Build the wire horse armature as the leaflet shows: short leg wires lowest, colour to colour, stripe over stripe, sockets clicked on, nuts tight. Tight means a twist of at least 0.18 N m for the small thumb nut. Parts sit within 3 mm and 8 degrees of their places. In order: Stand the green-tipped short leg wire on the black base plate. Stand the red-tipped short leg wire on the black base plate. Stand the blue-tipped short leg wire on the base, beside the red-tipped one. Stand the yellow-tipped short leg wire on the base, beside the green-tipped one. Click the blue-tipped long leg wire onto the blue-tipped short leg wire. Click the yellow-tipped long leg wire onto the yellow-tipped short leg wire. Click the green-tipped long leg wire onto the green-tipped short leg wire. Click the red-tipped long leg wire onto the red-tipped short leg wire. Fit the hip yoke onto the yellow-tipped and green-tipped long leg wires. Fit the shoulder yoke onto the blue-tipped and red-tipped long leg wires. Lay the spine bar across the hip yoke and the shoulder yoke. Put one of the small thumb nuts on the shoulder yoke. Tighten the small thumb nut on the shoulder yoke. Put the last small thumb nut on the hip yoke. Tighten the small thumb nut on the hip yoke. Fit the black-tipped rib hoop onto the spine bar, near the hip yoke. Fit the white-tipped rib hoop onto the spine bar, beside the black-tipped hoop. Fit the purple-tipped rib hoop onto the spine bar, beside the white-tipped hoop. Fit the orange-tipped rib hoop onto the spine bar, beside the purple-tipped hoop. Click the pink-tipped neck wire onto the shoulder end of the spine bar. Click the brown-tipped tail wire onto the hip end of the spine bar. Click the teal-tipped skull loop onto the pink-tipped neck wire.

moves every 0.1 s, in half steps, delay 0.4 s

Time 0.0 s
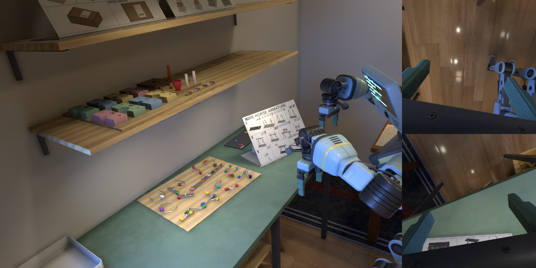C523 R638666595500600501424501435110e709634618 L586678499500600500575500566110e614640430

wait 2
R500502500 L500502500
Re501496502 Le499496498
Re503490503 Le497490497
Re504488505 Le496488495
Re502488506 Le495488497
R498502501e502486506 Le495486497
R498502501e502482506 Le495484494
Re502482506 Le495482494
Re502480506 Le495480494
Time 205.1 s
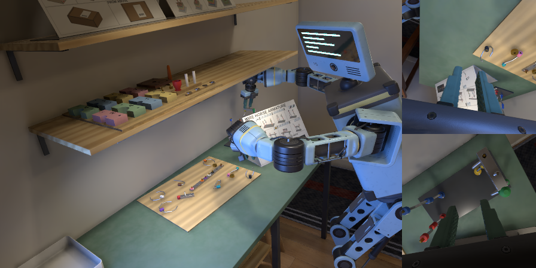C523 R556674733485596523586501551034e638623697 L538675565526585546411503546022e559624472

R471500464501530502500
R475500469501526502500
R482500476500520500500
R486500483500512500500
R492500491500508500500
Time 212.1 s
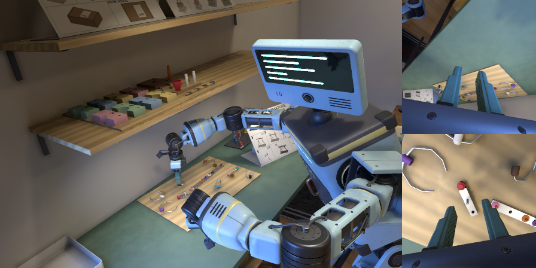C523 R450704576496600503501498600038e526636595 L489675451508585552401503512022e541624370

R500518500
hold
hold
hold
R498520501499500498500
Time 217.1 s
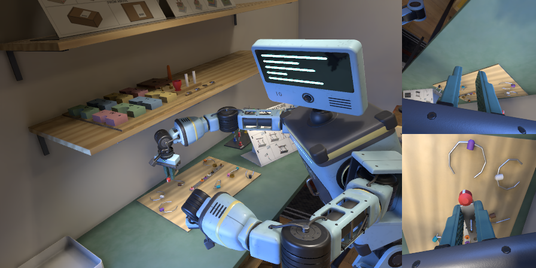C523 R443691562498599513411492544017e518630579 L489675451508585552401503512022e541624371

B478476500
B475473500
B473470500
B471467500
B470466500
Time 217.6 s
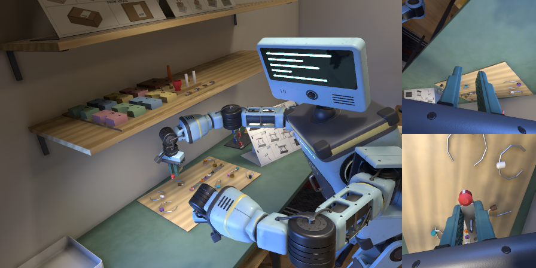C523 R449691570498599513411492544017e524630586 L495675458508585552401503512022e547624378

B468464500
B466462501
B465461501
B466462500
B466462500
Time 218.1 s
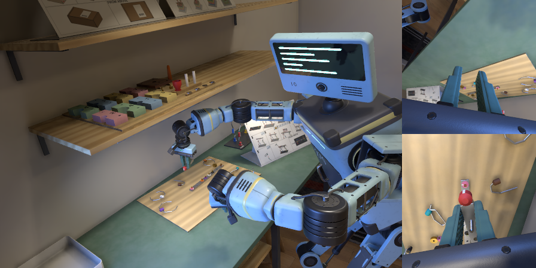C523 R462691587498599513411492544017e537630604 L509675476508585552401503512022e561624395

B466462500
B467463500
B469465500
B471467500
B473470500
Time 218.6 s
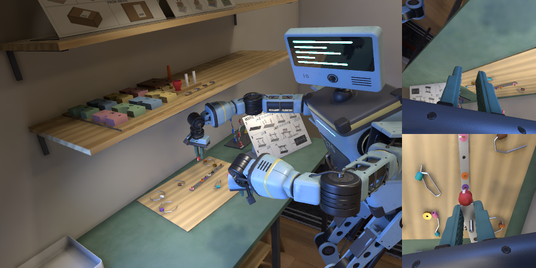C523 R479691608498599513410492544017e554630625 L526675497508585552401503511022e578624417

B476473500
B478476500
B481479500
B485483500
B488487500
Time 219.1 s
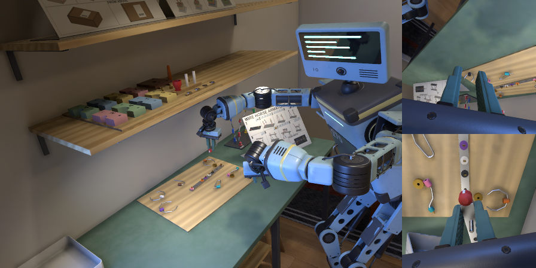C523 R495691628498599513410492544017e570630645 L541675517508585552401503511022e594624436

B492491500
B496495500
hold
hold
hold
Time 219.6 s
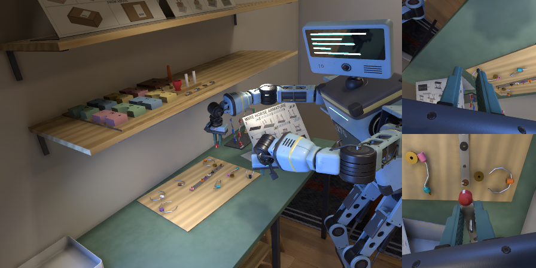C523 R504691639497599513410492544017e579630656 L550675528508585552401503511022e602624447

hold
hold
hold
hold
R506494513500492500500
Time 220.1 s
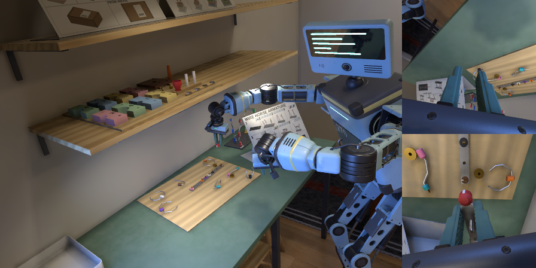C523 R504691640498599513410492544017e579630657 L551675529508585552401503511022e603624449

R514486527499482498500
R523478543497474497500
R528476552497468497500
R528474560497464497500
R530474558496464495500
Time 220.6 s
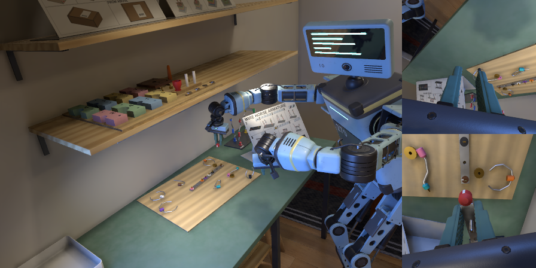C523 R505691641497599513409492542017e580630658 L551675529508585552401503511022e603624449

R530474558496464495500
R529474557497464497500
R530476558497464497500
R530478558497464497500
R529480557497466497500
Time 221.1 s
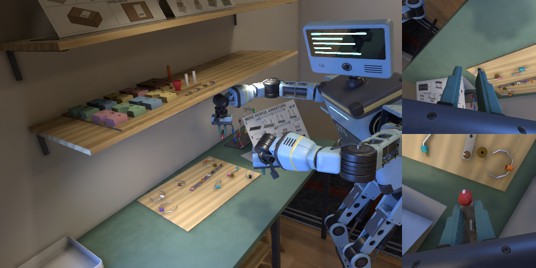C523 R511685653496599510402495517017e588626673 L551675529508585552401503511022e603624449

R529484557497464497500
R530488558497464497500
R530490558497464497500
R530490558497464497500
R529492557499464496500
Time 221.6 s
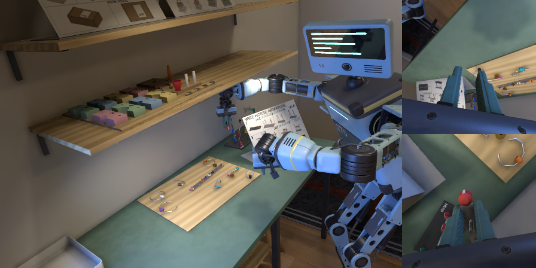C523 R519678671497600506402498481017e597625686 L551675529508585552401503511022e603624449

R529494557499464496500
R529496557497466497500
R530496558497466497500
R530498558499466498500
R525504549499470498500
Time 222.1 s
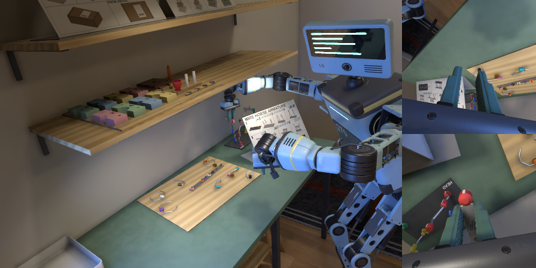C523 R527675686498600503414500449017e605625694 L551675529508585552401503511022e603624449

R519514536499476498500
R511524520499486498500
R504526507e504500502
R501518502
hold
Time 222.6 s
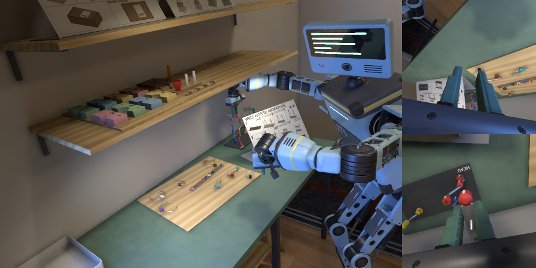C523 R534675700500600501432501427017e612626699 L551675529508585552401503511022e603624449

hold
hold
hold
R501500504
R500502510
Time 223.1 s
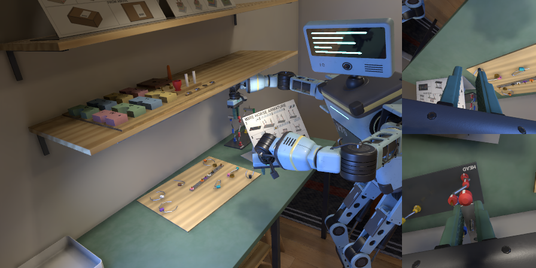C523 R536680704501600500439501421017e613626700 L551675529508585552401503511022e603624449

R502502512
R502502512
R502502512
R502502512501500502500
R503502510
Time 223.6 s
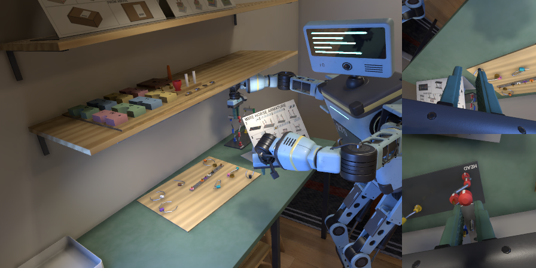C523 R536680705501600500439501421017e613626700 L551675529508585552401503511022e603624449

R503502510
R502502512
R502500512500498500500
R502500512
R503502510
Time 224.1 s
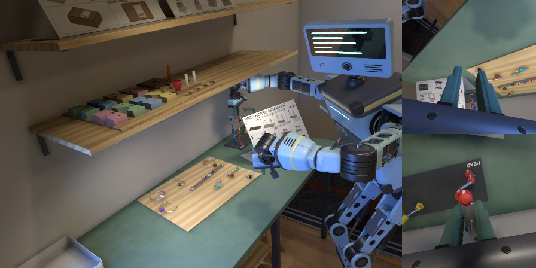C523 R537681708500600501439501421017e614627700 L551675529508585552401503511022e603624449

R502506506
R500510503
R498512501
R499512498
R500512497
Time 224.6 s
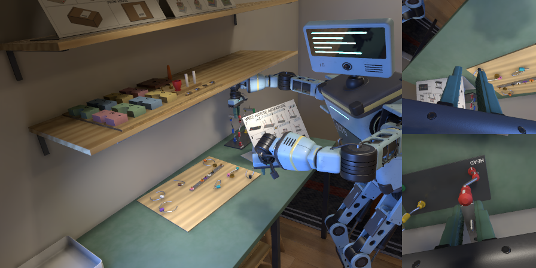C523 R537681711500600501439501421017e614627700 L551675529508585552401503511022e603624449

R500512500
R501510502
R500510500
R500514500
R500518500
